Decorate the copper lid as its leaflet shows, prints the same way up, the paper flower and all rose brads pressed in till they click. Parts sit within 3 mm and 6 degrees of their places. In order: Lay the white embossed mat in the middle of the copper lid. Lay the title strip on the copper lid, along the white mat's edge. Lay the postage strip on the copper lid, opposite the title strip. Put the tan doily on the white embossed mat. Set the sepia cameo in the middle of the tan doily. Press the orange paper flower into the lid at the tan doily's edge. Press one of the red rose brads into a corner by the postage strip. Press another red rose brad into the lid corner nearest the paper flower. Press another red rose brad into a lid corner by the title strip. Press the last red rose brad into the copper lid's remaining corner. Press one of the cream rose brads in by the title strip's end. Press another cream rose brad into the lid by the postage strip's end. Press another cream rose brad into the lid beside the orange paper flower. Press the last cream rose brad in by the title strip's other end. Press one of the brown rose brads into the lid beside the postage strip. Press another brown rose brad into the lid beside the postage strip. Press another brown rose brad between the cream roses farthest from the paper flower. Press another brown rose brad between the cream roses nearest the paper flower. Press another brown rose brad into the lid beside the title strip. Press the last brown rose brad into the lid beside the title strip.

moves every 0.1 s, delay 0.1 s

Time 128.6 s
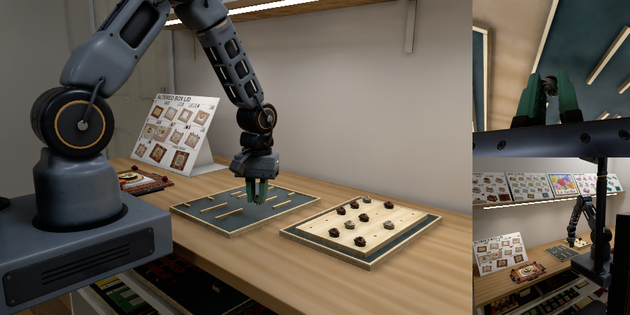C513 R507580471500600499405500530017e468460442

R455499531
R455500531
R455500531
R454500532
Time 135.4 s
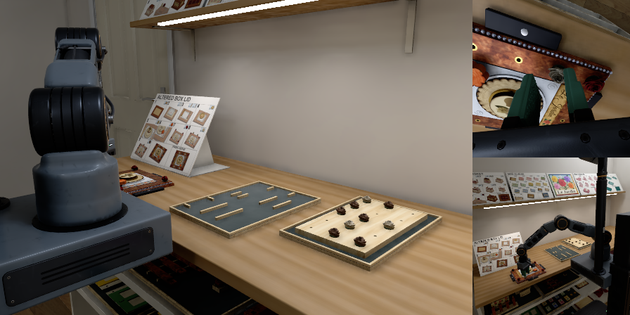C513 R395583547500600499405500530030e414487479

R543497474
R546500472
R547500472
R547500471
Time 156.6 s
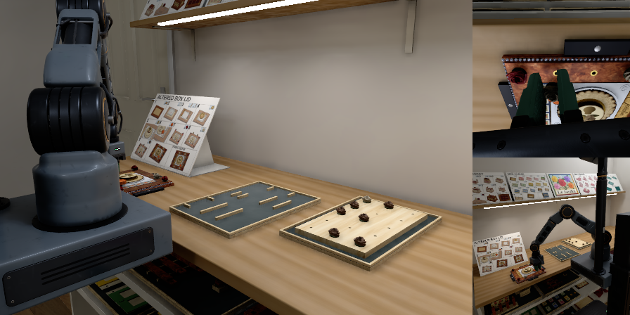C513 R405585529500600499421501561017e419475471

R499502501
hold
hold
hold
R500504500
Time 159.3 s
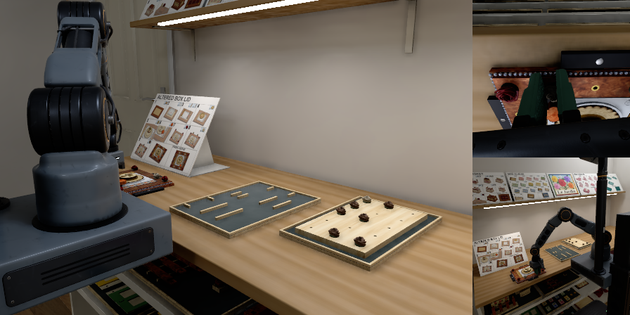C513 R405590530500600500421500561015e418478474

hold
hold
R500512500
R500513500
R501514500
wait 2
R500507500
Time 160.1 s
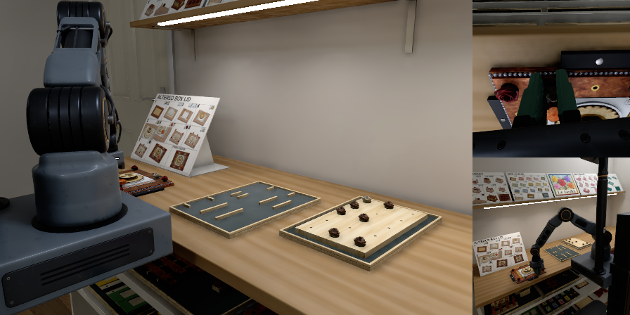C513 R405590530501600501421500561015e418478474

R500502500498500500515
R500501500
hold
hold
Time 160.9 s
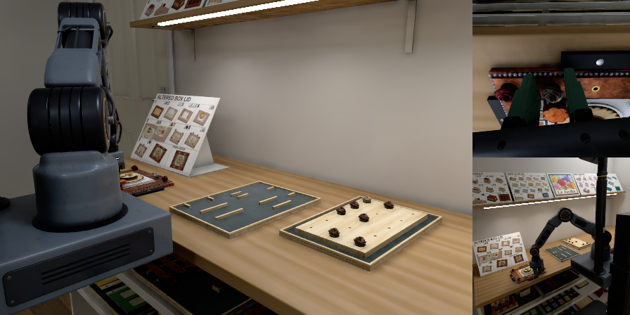C513 R405590530501600499421501561030e418478474

R502482499
R514481497501500500500
R527486494502500499500
R540492491502501498500
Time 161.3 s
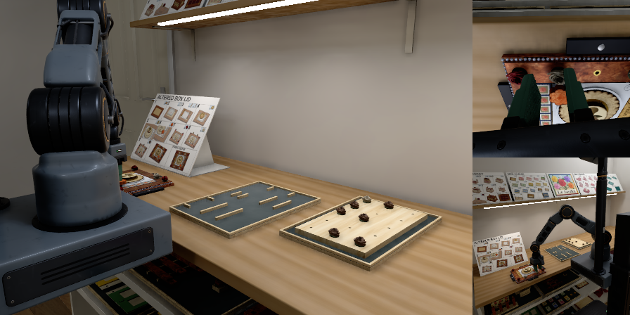C513 R411583528501600501421500561030e421472470

R549497489503502497500
R552500488503502497500
R552500488503501497500
R553499488503501497500
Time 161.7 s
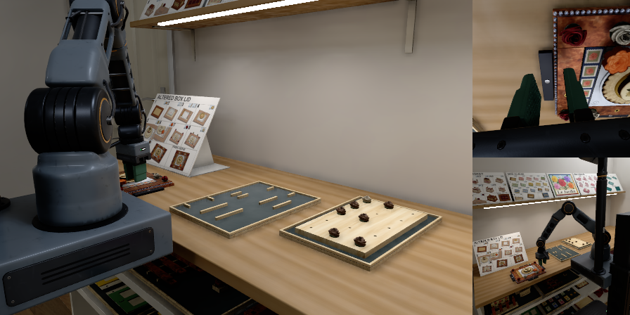C513 R432582524505600505422500563030e431467466

R553499487503501497500
R553499488503502497500
R552500488503502497500
R552500488503501497500
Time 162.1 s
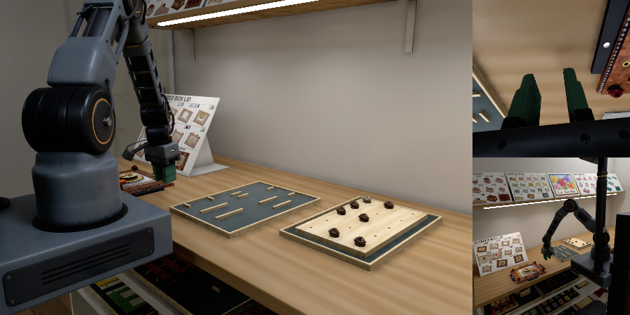C513 R455582519508599510424500565030e442465463

R553499488503501497500
R553499488503502497500
R553500488503502497500
R553500488503501496500
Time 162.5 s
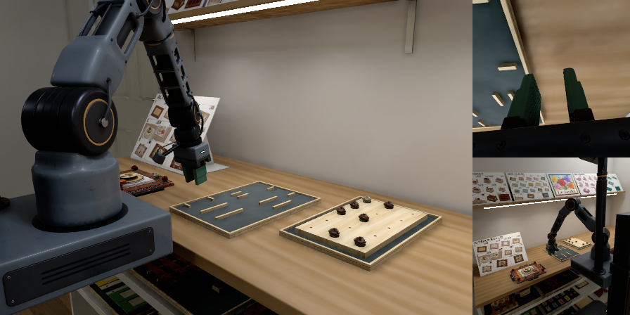C513 R477582514512598514425500566030e452465459

R552499488503501496500
R552499488503502497500
R553499488503502497500
R554499488503502497500
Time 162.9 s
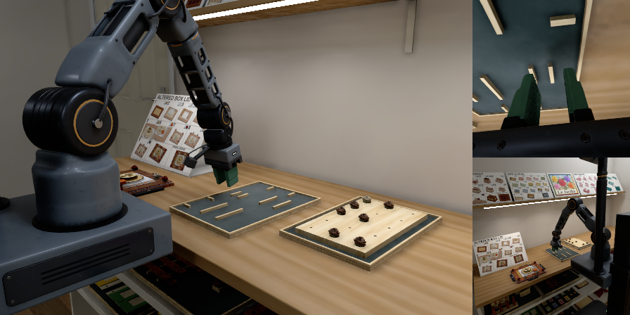C513 R503581508517597519427500568030e463466456

R553499488502501497500
R552499488502501497500
R552500488503502497500
R553499488503502496500
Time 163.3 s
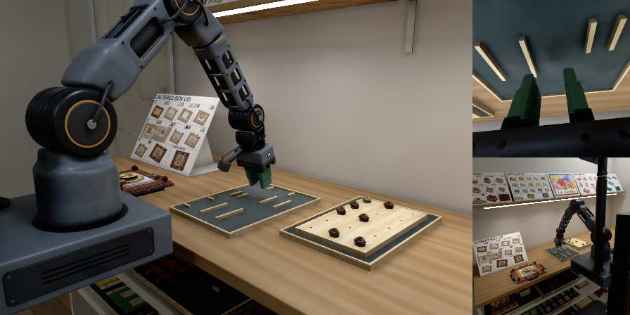C513 R523581504520595522428499569030e473470452

R553499488503502496500
R553499488503502497500
R553499488503501497500
R552499488503501496500
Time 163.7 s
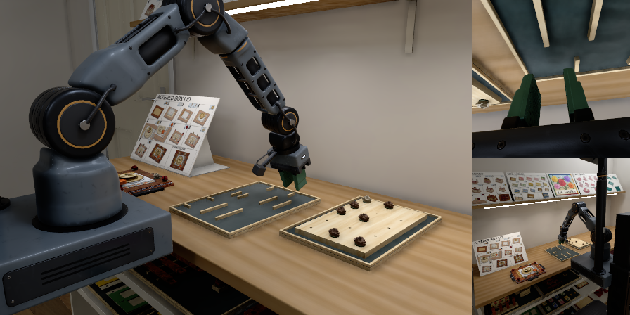C513 R546581499525593526429499571030e483477449

R552499488503502496500
R552499488503502497500
R552499489503501497500
R550499489503501497500
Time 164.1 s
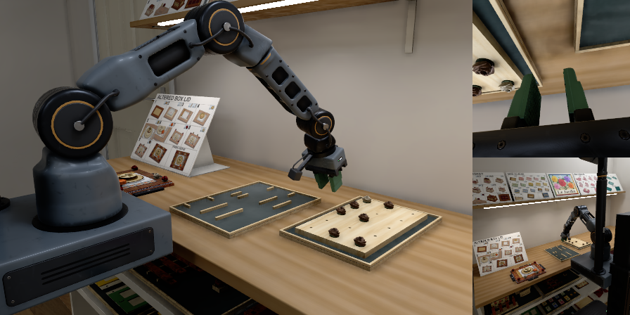C513 R568581495530591529431499572030e493487445

R547499489502502497500
R539499491502502497500
R529500494502501497500
R515500497
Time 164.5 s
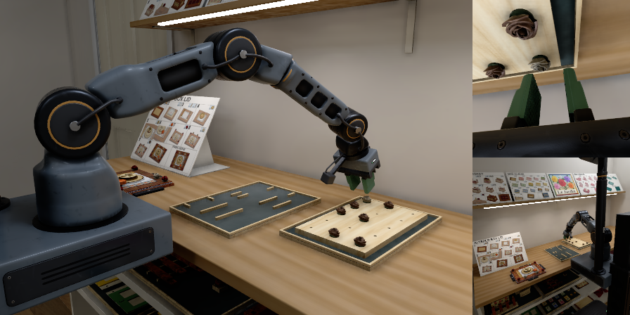C513 R585581491534589531432500574030e500498443

hold
hold
hold
hold
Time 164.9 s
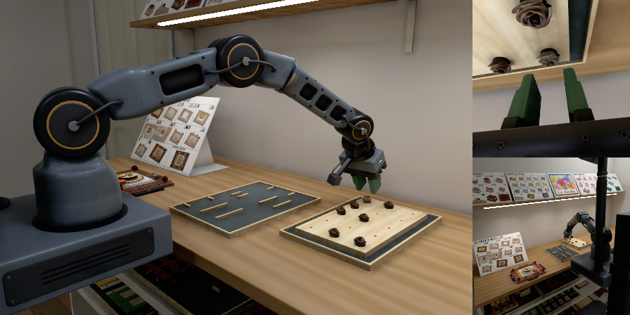C513 R587581491534588532432500574030e500499442

hold
R503505503
R505511505
R504514504
R502511502
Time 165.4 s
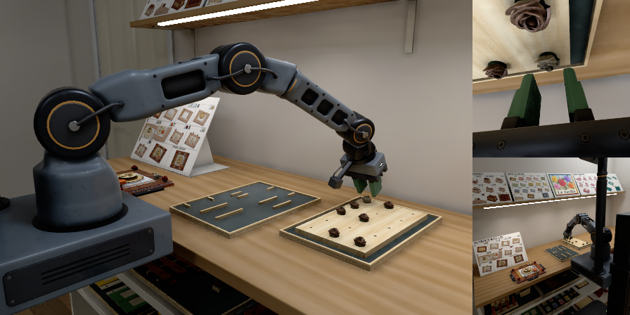C513 R588585492534589532432500574030e501504443

R501508500
R500506500
hold
hold
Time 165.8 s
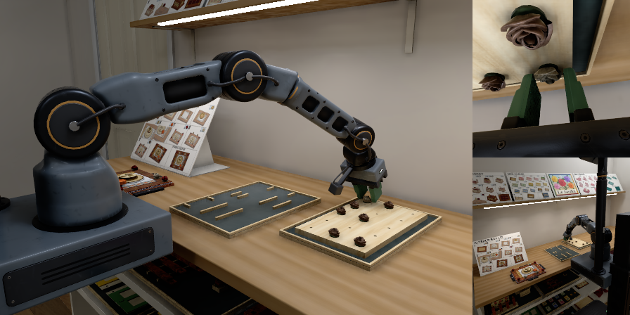C513 R588587492534588532432500574030e502506444

R500500500500500500484
hold
hold
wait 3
R500498500
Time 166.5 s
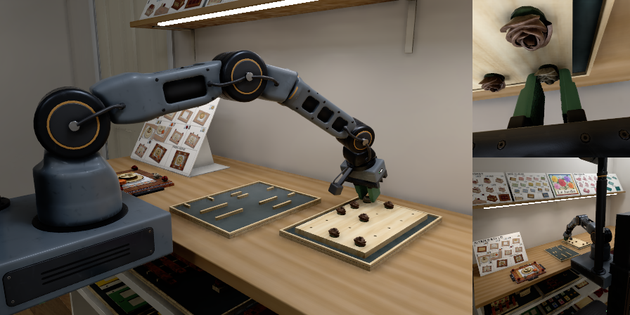C513 R588587492534588532432500574018e502506444

R500489500
R498480501
R488479506500498500496
R475485513500497501500
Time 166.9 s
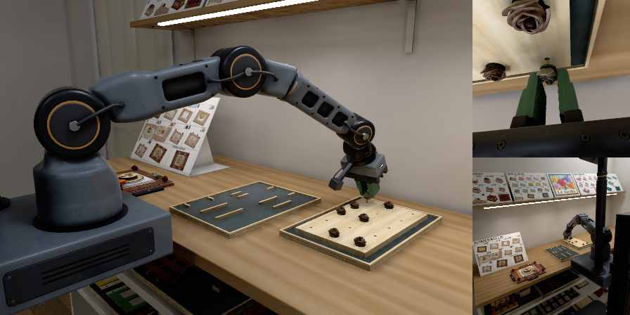C513 R587581493534588532432500573017e500500444

R464492519500496500500
R456497523500495500500
R453500525500494500500
R452500525500494501500
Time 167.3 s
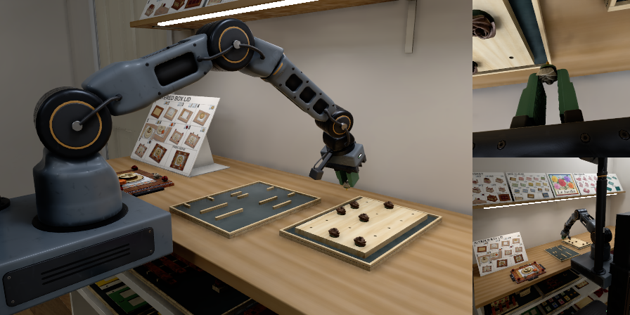C513 R571578501532588534427500569017e492488448

R452500525500494501500
R452500525500494500500
R453500525500494500500
R453500525500495501500
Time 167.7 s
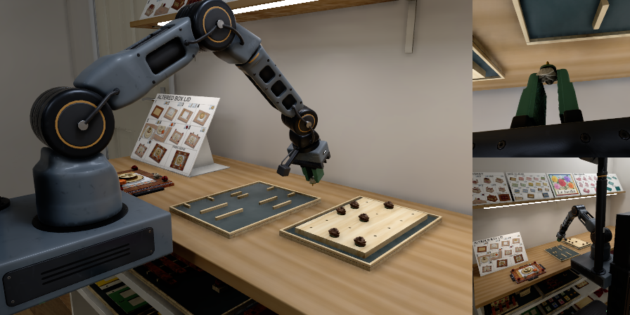C513 R547578513529588537421500561017e483480453

R453499525500495501500
R452499525500494500500
R452500525500494500500
R453500525500494500500
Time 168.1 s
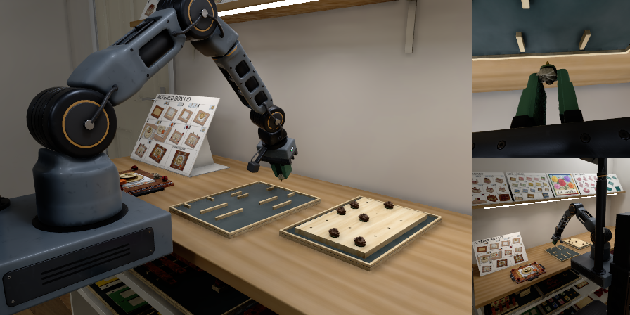C513 R529578522526588539417500555017e474475457

R453500525500494500500
R452499525500494501500
R452500525500494501500
R452500526500494500500
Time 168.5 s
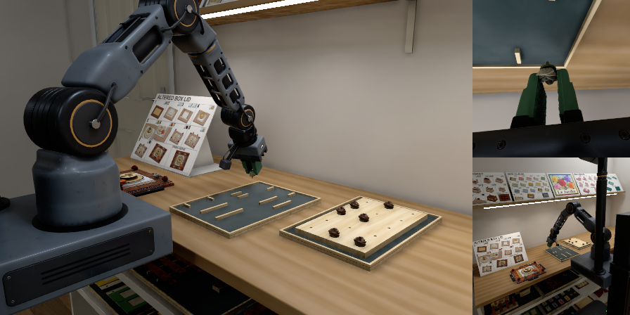C513 R506578533522589541412500547017e464473462

R452500526500494500500
R452500525500494500500
R452500525500494500500
R453500525500495500500
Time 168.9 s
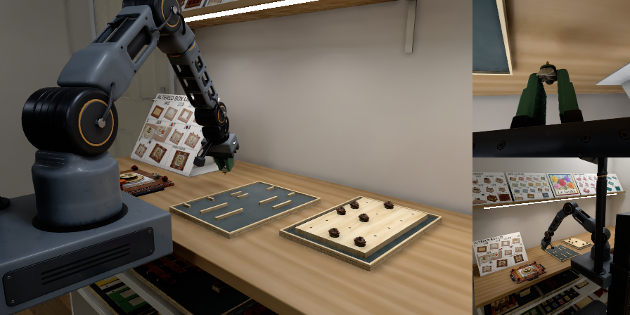C513 R488578543519589542408500540017e455473467

R452500525500495501500
R452500525500494501500
R452500524500494500500
R452500525500494500500
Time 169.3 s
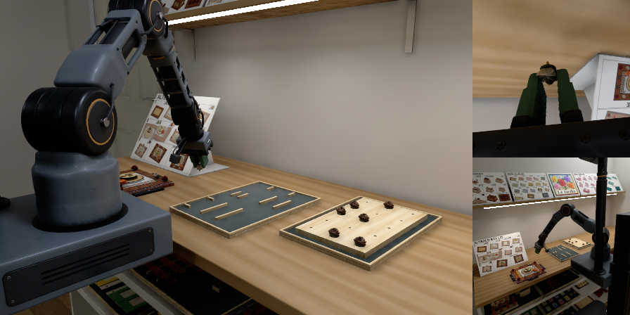C513 R467578553515589543405500533017e445475472

R452501525500494500500
R452501525500494500500
R453501524500494500500
R453501524501494500500
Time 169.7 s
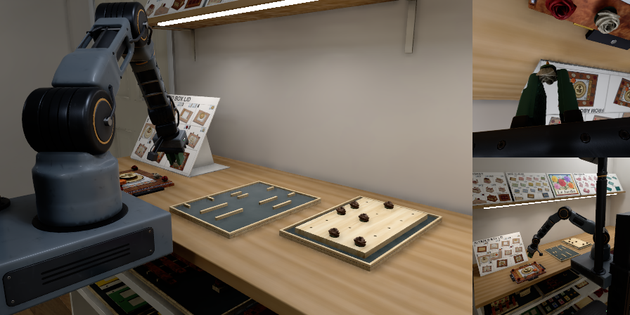C513 R446578564512589544403501524017e436480477

R453502524501494501500
R454502524500495501500
R459503521500495500500
R466505517500496500500
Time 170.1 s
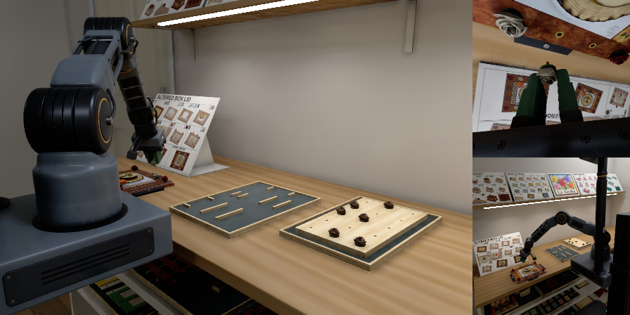C513 R424580575508589545401501515017e427489481

R479508511
R489510506501499500500
R496507502501499500500
hold
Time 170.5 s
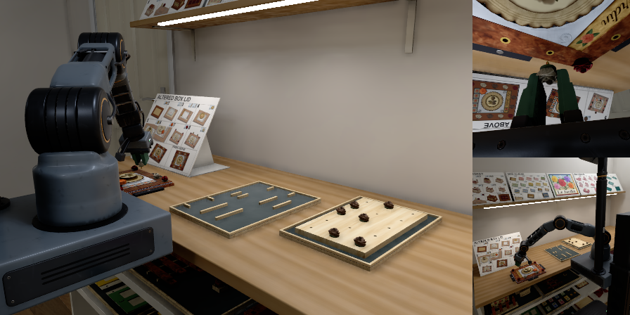C513 R418583578507589546401501513017e424494483

hold
hold
hold
R501504503
R501507505
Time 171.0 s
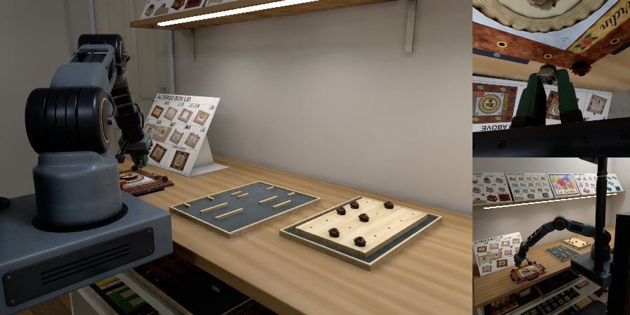C513 R418583578506588546401500513017e424495484

R501508504
R500506502
R500508500
R500510500
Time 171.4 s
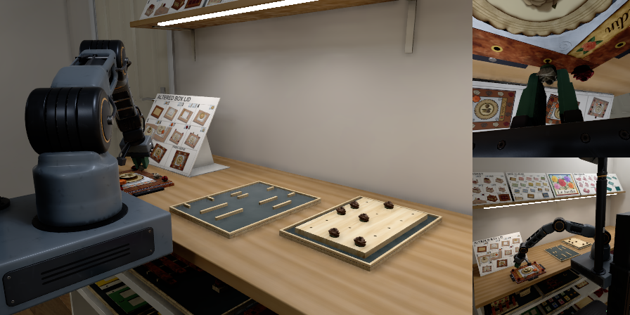C513 R418587580506589546401500513017e424498485

R500506500
hold
hold
R500503500499500500490
hold
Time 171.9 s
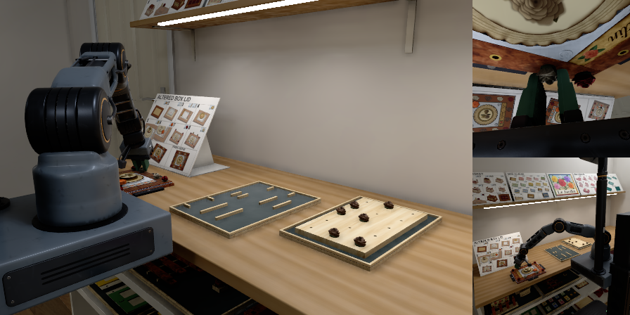C513 R418588580506588546401500513017e424499485

hold
hold
hold
R500503499500500500493
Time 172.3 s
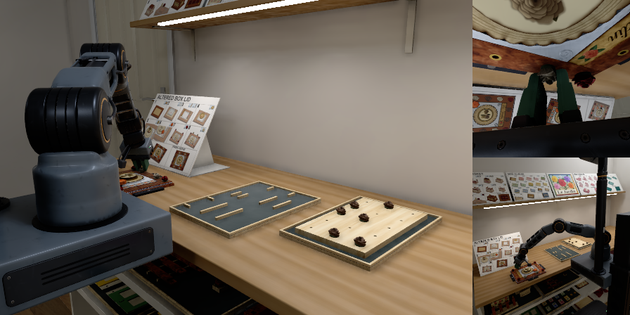C513 R418588580506589546401501513015e424499485

hold
hold
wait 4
R500508500
R501512501
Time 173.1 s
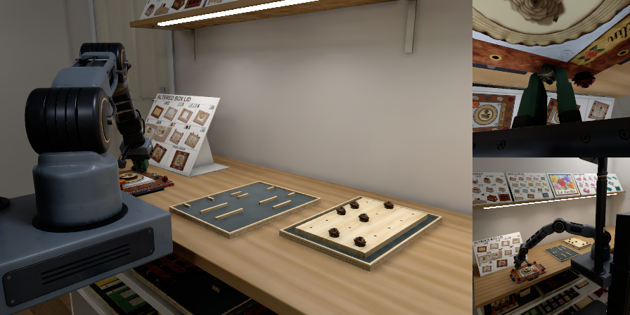C513 R418588580507588546401500513015e424499485

R501513501
hold
hold
R500506501
R500501500500500500515
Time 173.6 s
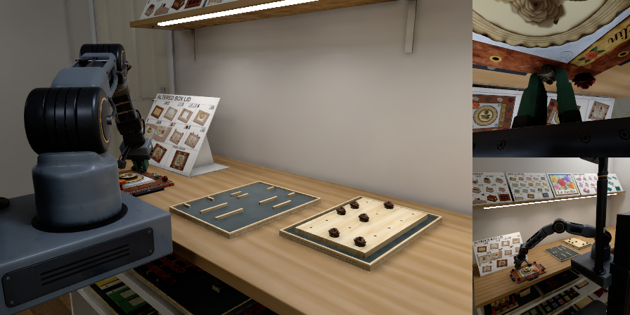C513 R418588580507589546401501513015e424499485

R500500500
hold
hold
hold
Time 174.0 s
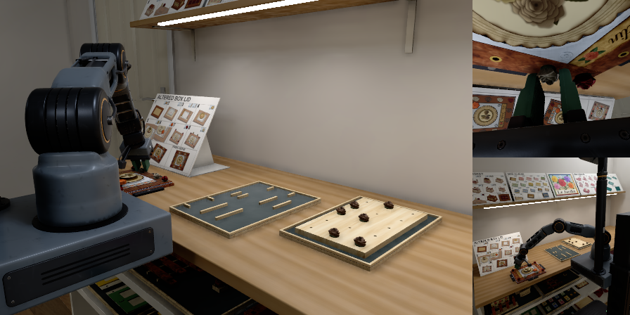C513 R418588580507589546401501513030e424499485

hold
R500498500
R500490500
R502482498
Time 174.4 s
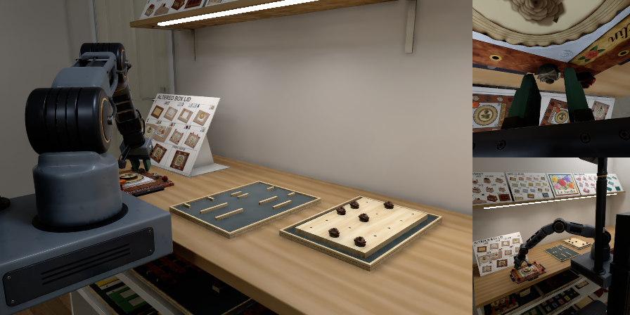C513 R418587580507589546401501513030e424498485

R510481488499501500500
R521487477497501501500
R530494468496502501500
R536499462496503501500
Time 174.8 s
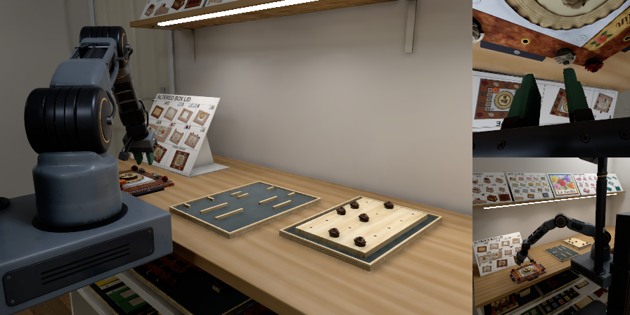C513 R426581571506590543401500515030e428487480

R538501459496503500500
R539501458496503500500
R539501458496503501500
R539501458495503501500
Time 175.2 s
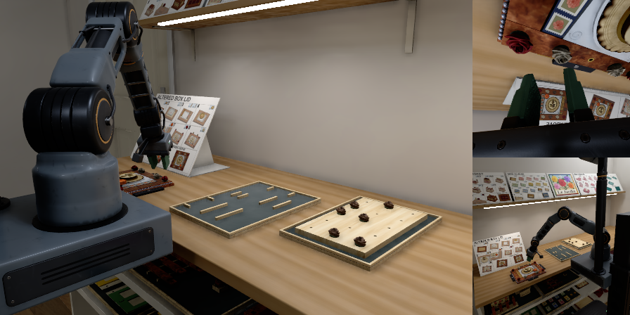C513 R443581554507592538402500519030e436476473

R539501459495503501500
R538501459496503501500
R538501459496503501500
R539501458495503501500
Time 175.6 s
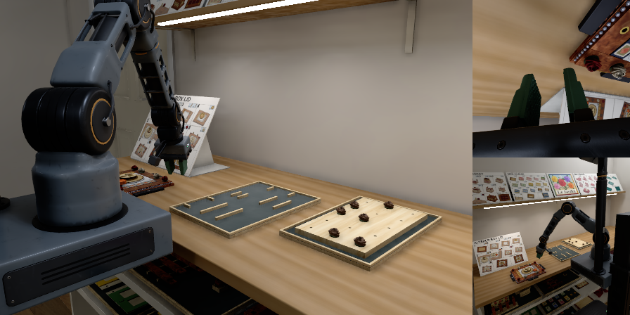C513 R459581536507594532403500523030e444469466

R539501459495503501500
R538501459496503501500
R538501459496503501500
R539501459496503501500
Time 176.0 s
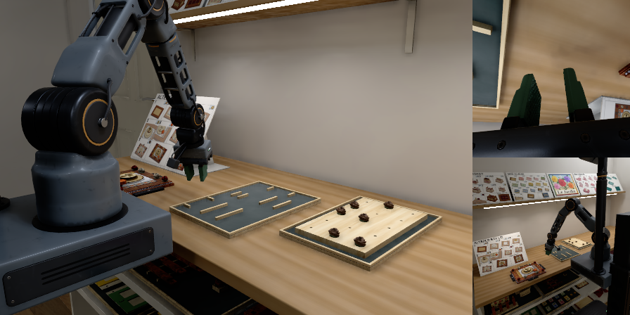C513 R476581518507596526404499527030e453464459

R539501458496503501500
R538501458495503501500
R538501459495503501500
R538501459496503501500
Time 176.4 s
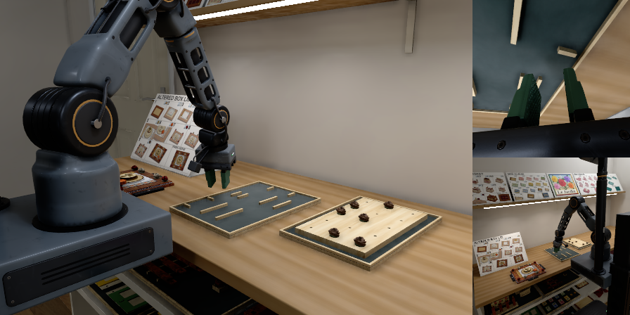C513 R494582499506598519405499532030e462463452

R539501458496503501500
R539501458496503501500
R539501459496503501500
R539500459495503501500
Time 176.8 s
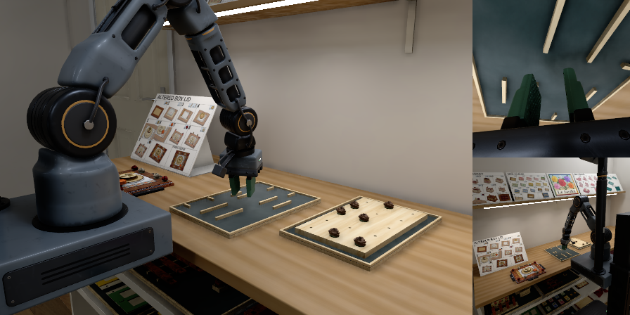C513 R511582481504599514407499536030e470463444

R538500459495503501500
R538501459496503501500
R539501459496503501500
R539501458496503501500
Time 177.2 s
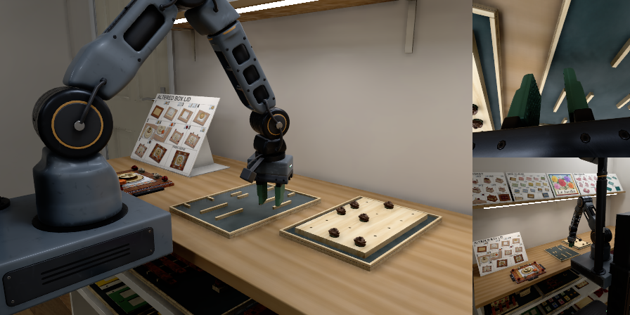C513 R525582466503600509408499540030e478465436

R539501458495503501500
R539501459495503501500
R538501461496503502500
R535500463496503502500
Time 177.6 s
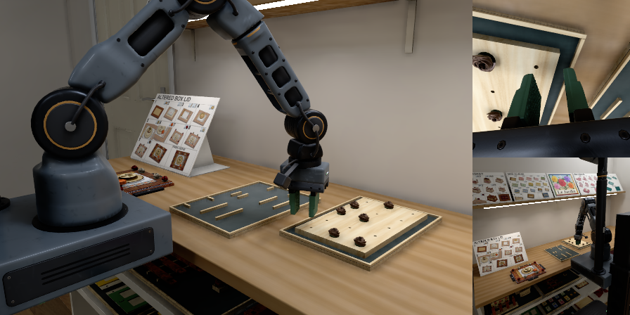C513 R542582448500600503410499544030e487470429

R529500469497502501500
R522500477498502500500
R512500487
hold
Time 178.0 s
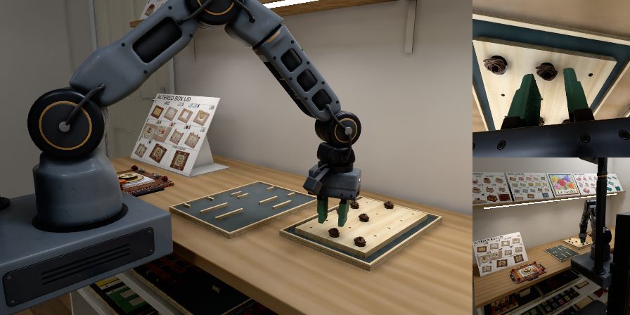C513 R551582438499600501411499546030e492474424

R500500500499500500500
hold
hold
R500509500
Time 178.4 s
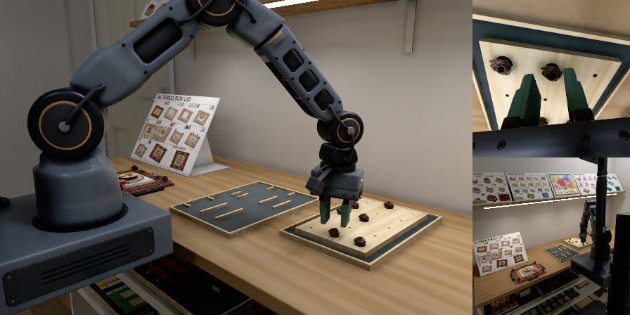C513 R551583438499600500411499546030e492474424

R500517500
R501517501
R500511501
R500505500
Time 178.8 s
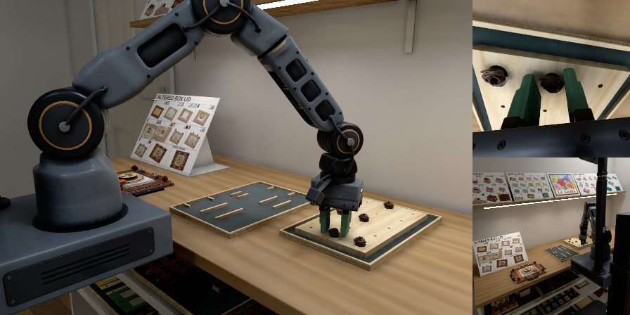C513 R551588439499600500411499546030e495477425

hold
hold
R499500500500500500484
hold
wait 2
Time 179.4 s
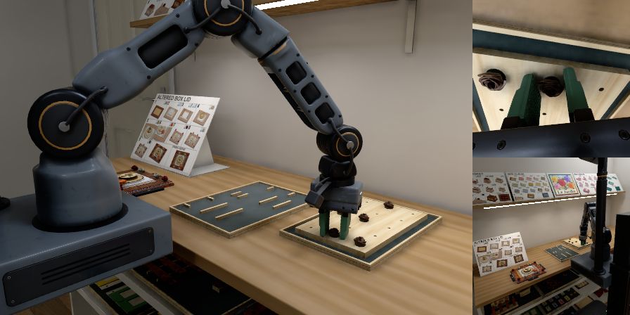C513 R551589438499600500411499546030e495477425

hold
hold
hold
hold
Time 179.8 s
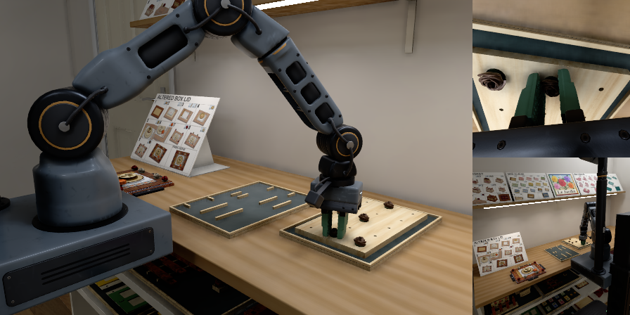C513 R551589438499600500411499546018e495477425

R500498500
R500489500500500500496
R498479501
R489479508
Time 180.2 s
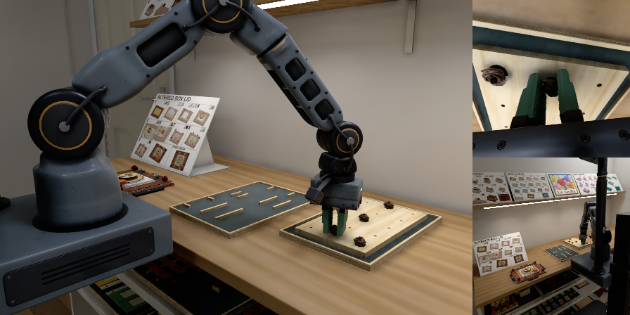C513 R550583439499600500411499546017e493475425

R478485517
R467493526
R460497530
R457499532
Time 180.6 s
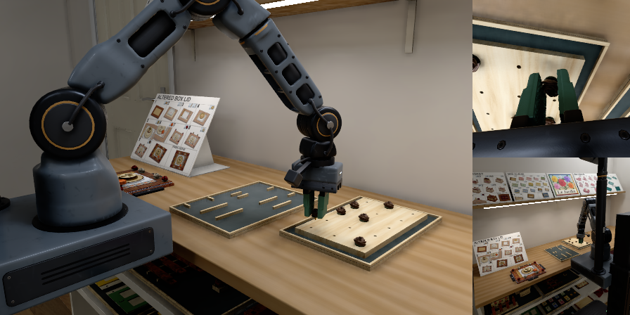C513 R538580448499600500411500546017e484467429

R456500533
R456500533
R456500533
R456500533
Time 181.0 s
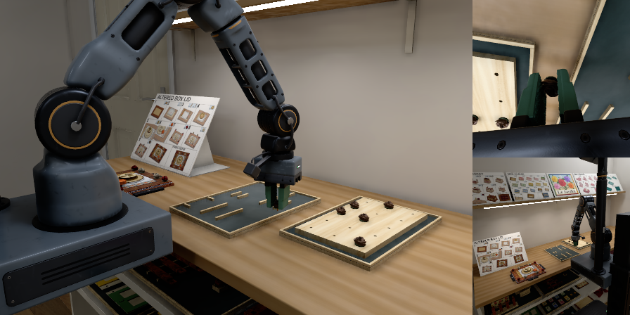C513 R519580462500600499411500546017e475462436

R457500533
R457500532
R456500533
R456500533
